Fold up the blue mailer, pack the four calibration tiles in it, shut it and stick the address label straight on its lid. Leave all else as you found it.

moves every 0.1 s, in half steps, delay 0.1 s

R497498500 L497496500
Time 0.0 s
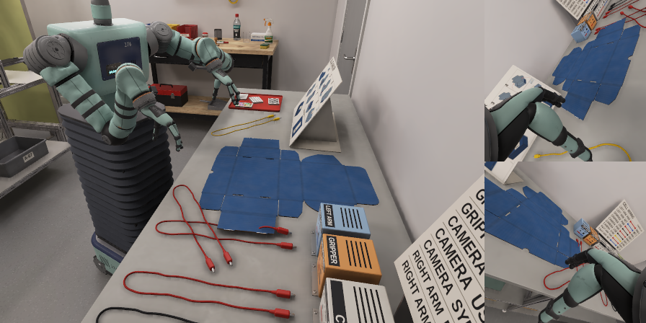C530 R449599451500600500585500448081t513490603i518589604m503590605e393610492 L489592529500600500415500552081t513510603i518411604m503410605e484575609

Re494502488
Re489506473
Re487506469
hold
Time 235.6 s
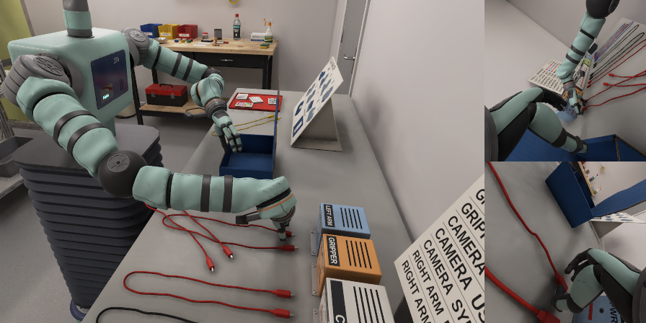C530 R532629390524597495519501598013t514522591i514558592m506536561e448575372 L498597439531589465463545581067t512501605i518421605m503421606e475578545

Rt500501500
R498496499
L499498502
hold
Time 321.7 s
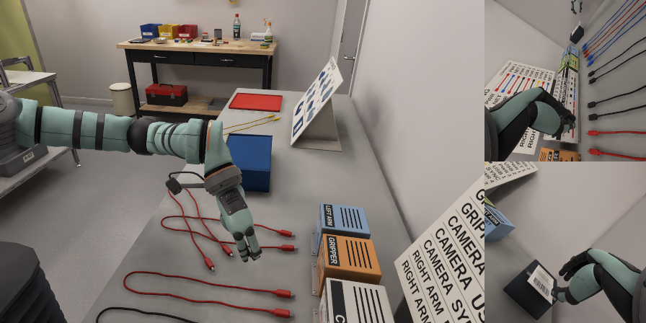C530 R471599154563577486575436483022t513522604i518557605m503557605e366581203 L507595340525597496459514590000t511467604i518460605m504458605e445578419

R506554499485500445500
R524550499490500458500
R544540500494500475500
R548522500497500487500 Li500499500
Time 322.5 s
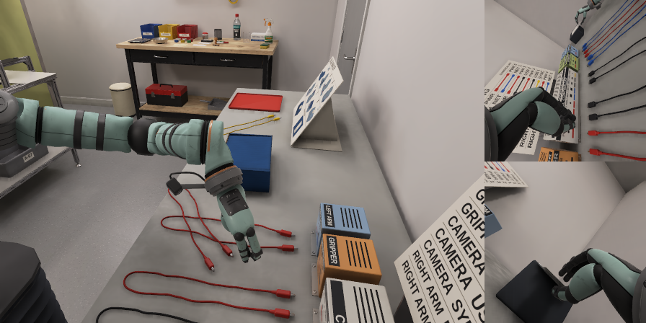C530 R483612152586546481545411490017t513525604i518555605m503554605e393599219 L507596340525597496459514590000t511467604i519460605m504458605e445578419

Rt500504500i500495500m500495500
Rt500504500i500495500m500495500
Rt500504500i500495500m500495500
Rt500504500i500495500m500495500
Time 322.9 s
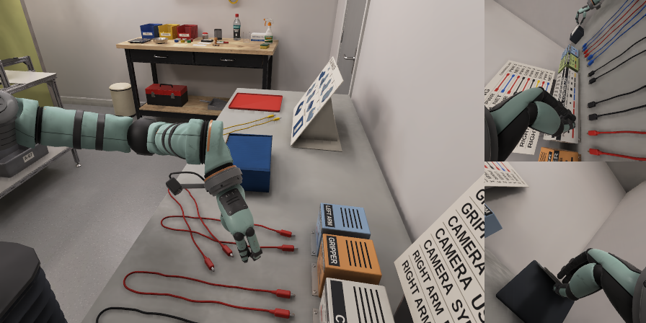C530 R483612152586547481546412490007t513529604i518549605m503548605e393599219 L507595340525597496459514590000t511467604i519460605m504458605e445578419

Rt500504500i500495500m500495500
Rt500504500i500495500m500496500
R497496503t500503499i500498499m500498499
Rt501509496i499495497m501497497
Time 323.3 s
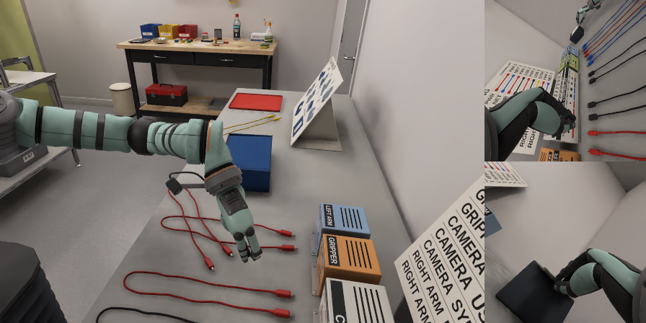C530 R483612152586547481546412490001t513531605i518545606m503545606e393599219 L507595340525597496459514590000t511467604i519460605m504458605e445578419

Rt501515494i499491495m501495496 Lt501496499
Rt502516494i499490495m501494497
Rt501514494
Rt501512495m500493497
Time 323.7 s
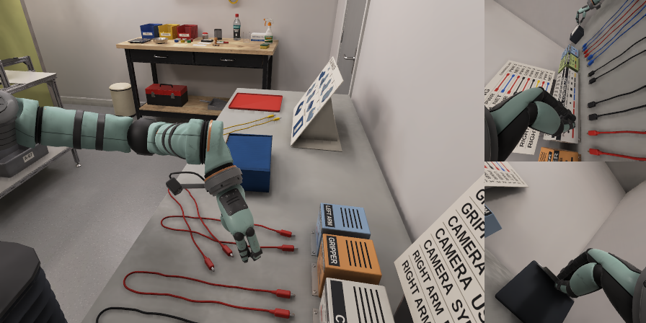C530 R483612152586546481545411490000t513534604i517544605m504545605e394599219 L507595340525597496459514590000t511466604i519460605m504458605e445578419

hold
hold
R499490502
R500480503
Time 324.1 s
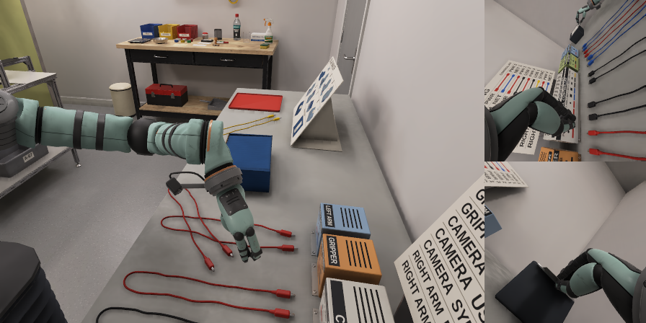C530 R483612152586546481545411490000t513534604i517544605m503545605e394599219 L507595340525597496459514590000t511466604i519460605m504458605e445578418

R500470503
R502462501
R502454501
R503446503
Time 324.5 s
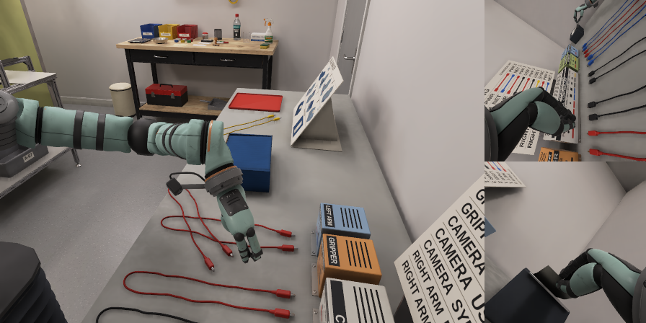C530 R484606151586547481546412490000t513535603i517543605m503544605e392599218 L507596340525597496459514590000t511466604i519460605m504458605e445578419

R504442501
R505438504
R500426528e464504487
R494422559
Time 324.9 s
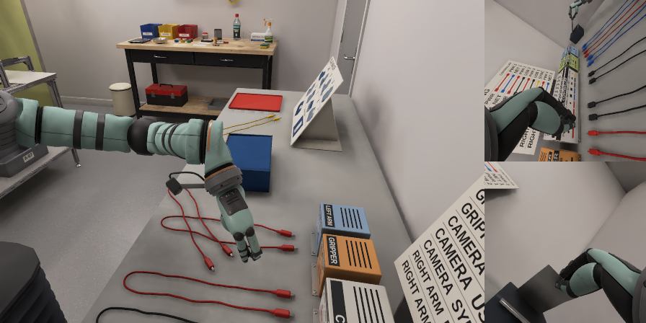C530 R485593152586547481546412490000t513535603i517543605m503543605e391598216 L507596340525597496459514590000t511466604i519460605m504458605e445578419

R487442590
R483466610498500499500
R484474616
R486480617500496497500e414356428
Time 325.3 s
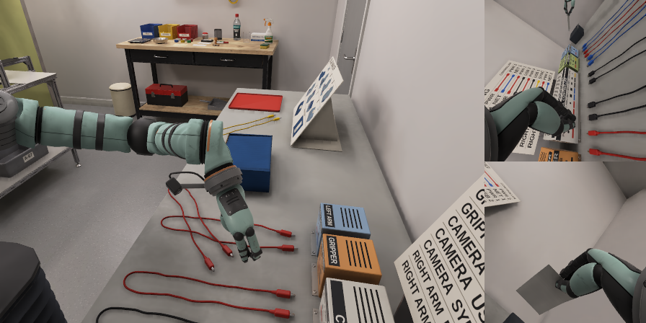C530 R483582174586547479546412489000t513535603i517543605m503543605e365591206 L507595340525597496459514590000t511466604i519460605m504458605e445578419

R483488620e457372458
R484490618e488412480 Lt500497499
R483490617e498442490
R483488617e507462495
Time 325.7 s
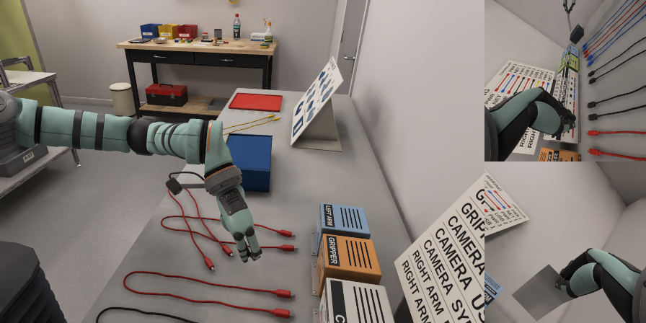C530 R480581196587546481545411490000t513535603i517543605m503543605e359571200 L507596340525597496459514590000t511466604i519460605m504458605e445578418

R488488616e520486498
R494490616e532516502
R503494618501498498500
R513498618500496497500
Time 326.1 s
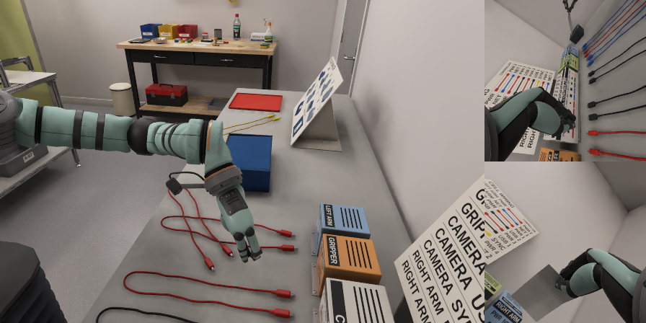C530 R478579221587546480545411490000t513535603i517543605m503543605e362568200 L507595340525597496459514590000t511466604i519460605m504458605e445578418

R518502618498494496500
R518504618498494496500e570594538 Lt501497499
R518504618499494494500e572596551
R518504615499494494500e573582559
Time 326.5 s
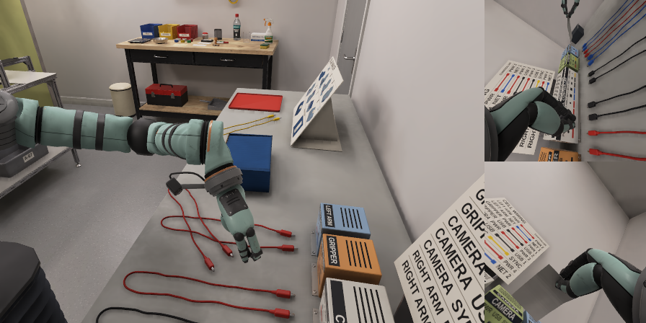C530 R482581247588543483543410491000t513535603i517543605m503543605e376585205 L507596340525597496459514590000t511466604i519460605m504458605e445578418

R518504615499496494500
R518504615498496496500
R520504616498494496500
R519506613499494494500i500490495
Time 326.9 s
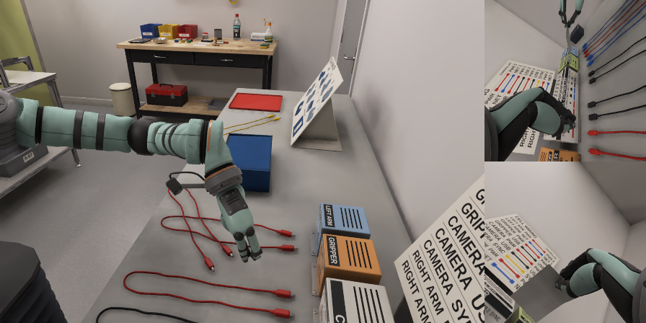C530 R487582272590540485539408493000t513535603i517543605m503543605e392601220 L507595341525597496459514590000t511467604i519460605m504458605e445578418

R518506615499496494500
R518504615500496497500
R519504613500494497500
R518506612499494494500
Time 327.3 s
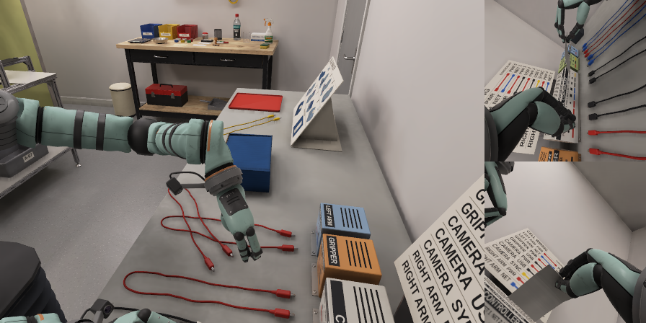C530 R493584301592536487536407495000t513535603i519543605m503543605e408611245 L507596341525597496459514590000t511467604i519460605m504458605e445578419

R513504590 Lt501496499
R508502560500496497500
R505500532
R501498511
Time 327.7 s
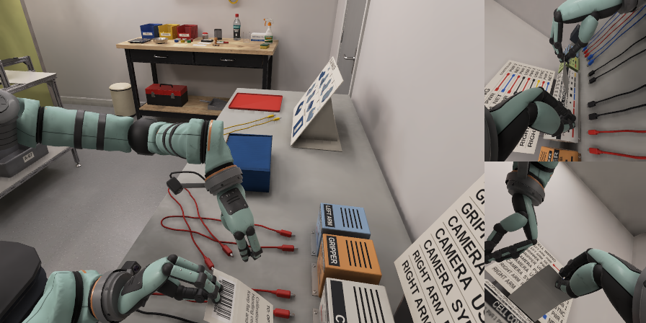C530 R495585315593534489534406496000t513535603i519543605m503543605e412613256 L507596341525597496459514590000t511466604i519460605m504458605e445578419

hold
R497498497
hold
hold
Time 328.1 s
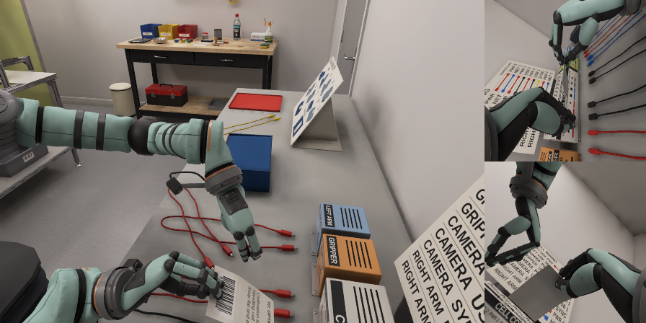C530 R496585316593534490534406496000t513535603i519543605m503543605e413613257 L507595341525597496459514590000t511466604i519460605m504458605e445578419

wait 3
R498498496
Lt501497499
hold
hold
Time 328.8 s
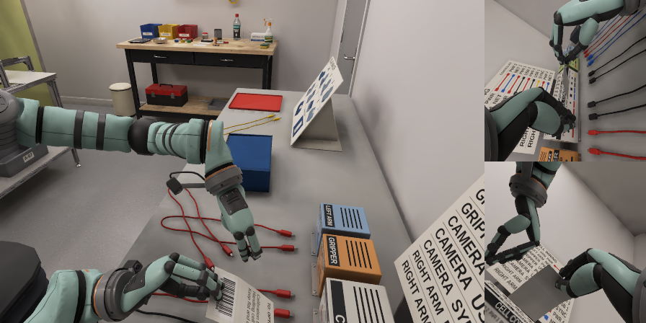C530 R496585316593534490534406496000t513535603i519543605m503543605e413613257 L507596341525597496459514590000t511466604i519460605m504458605e445578419

hold
B500504500
B499511500
B499519500
B498527501
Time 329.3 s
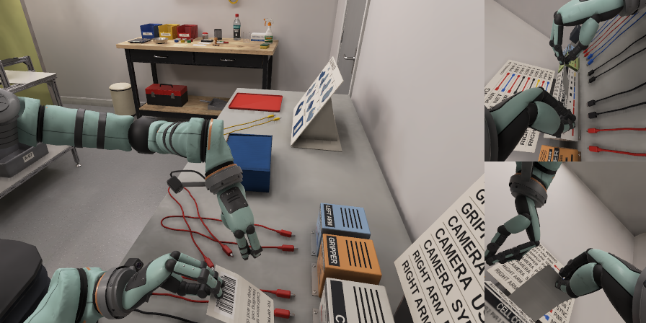C530 R496585318593534490534406496000t513535603i519543605m503543605e413613259 L507596343525597497459514590000t511466604i519460605m504458605e445578421

B498534501
B497541501
B497547501
B497552501
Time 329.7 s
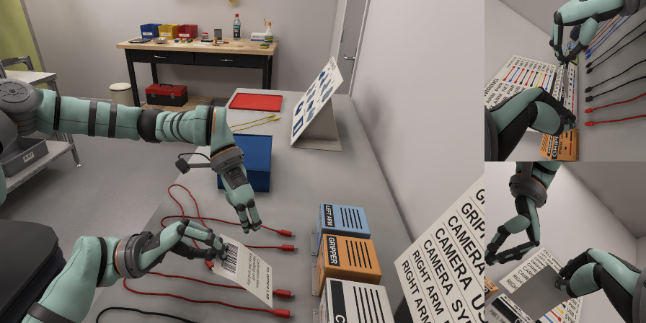C530 R497585335593534490534406496000t513535603i519543605m503543605e414613274 L508596360525597496459514590000t511466604i519460605m504458605e446578436

B496557501
B496561501
Rt502511496m500494497 B496564502
B496568502
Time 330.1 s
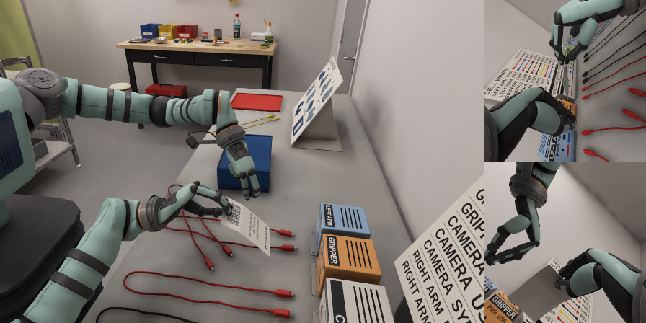C530 R498585361594534490534406496000t513535603i519543605m503543605e415613298 L509595386525597496459514590000t511466604i519460605m504458605e447578460

B495570501
B495571501
R497496500 B495571502
B496570502
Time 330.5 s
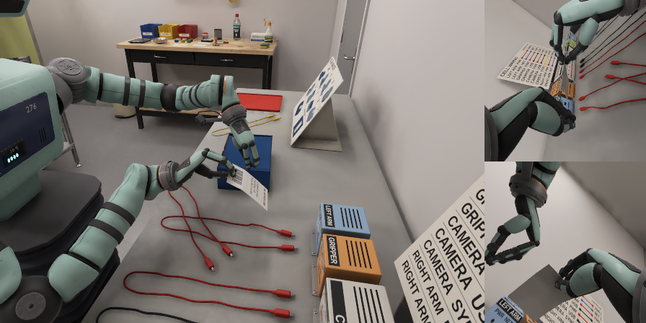C530 R499585393594534491534406497000t514535603i519543605m503543605e416613329 L510595418525597496458514590000t511466604i519460605m504458605e447578491

B496569501
B496566501
B496563502
B496559502
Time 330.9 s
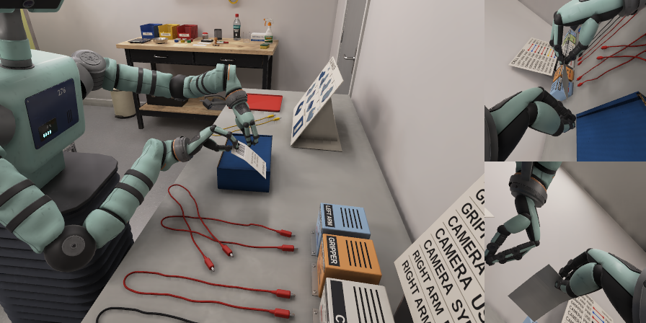C530 R500585424594534491534406497000t514535603i519543605m503543605e418613360 L511596449525597496458514589000t511466604i519460605m504458605e448578522

B496555501
B497549501
B497543501
B497537501
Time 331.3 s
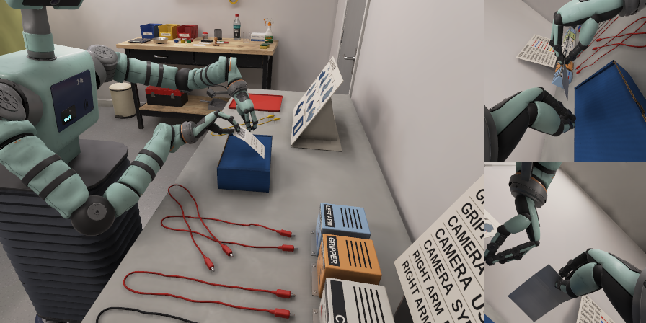C530 R501585448594534491534406497000t514535603i519543605m503543605e419613384 L512595473525597496457514589000t511466604i519460605m504458605e449578546

B498531500
B499523500
B499515500
B499508500
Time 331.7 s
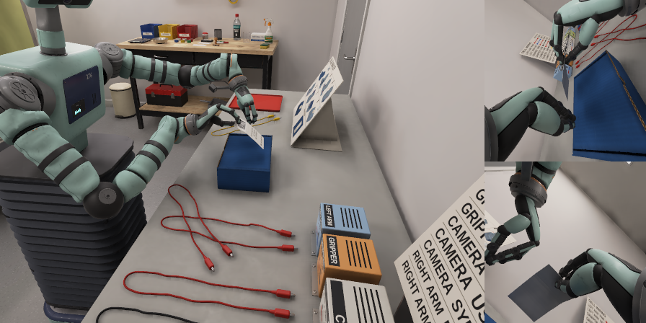C530 R501585461594534491534406497000t514535603i519543605m503543605e419613399 L512596486525597496457514589000t511466604i519460605m504458605e449578562

hold
hold
hold
hold
